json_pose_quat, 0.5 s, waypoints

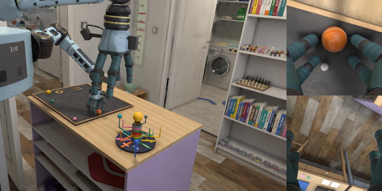R 563 -92 1218, 0 0 -100, 0 100 0, 112, tips 19 -66 131, 19 66 131, -19 66 131, -19 -66 131. L 191 533 809, 0 0 -100, -19 -98 0, 45, tips 19 31 131, 19 -31 131, -19 -31 131, -19 31 131. Base. Camera 782 -605 1400, -25 90 -35, 95 29 9
{"right": {"position": [0.563, -0.092, 1.218], "rotation": [0.001, 0.000, -1.000, 0.001], "gripper": 0.112, "thumb": [0.019, -0.066, 0.131], "index": [0.019, 0.066, 0.131], "middle": [-0.019, 0.066, 0.131], "ring": [-0.019, -0.066, 0.131]}, "left": {"position": [0.191, 0.533, 0.809], "rotation": [0.000, -0.995, 0.096, 0.001], "gripper": 0.045, "thumb": [0.019, 0.031, 0.131], "index": [0.019, -0.031, 0.131], "middle": [-0.019, -0.031, 0.131], "ring": [-0.019, 0.031, 0.131]}, "base": [0.000, 0.000, 0.000]}

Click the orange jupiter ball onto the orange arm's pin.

{"right": {"position": [0.563, -0.093, 1.218]}, "left": {"position": [0.192, 0.533, 0.808], "rotation": [0.000, -0.995, 0.096, 0.002], "gripper": 0.023, "thumb": [0.019, 0.019, 0.131], "index": [0.019, -0.019, 0.131], "middle": [-0.019, -0.019, 0.131], "ring": [-0.019, 0.019, 0.131]}}
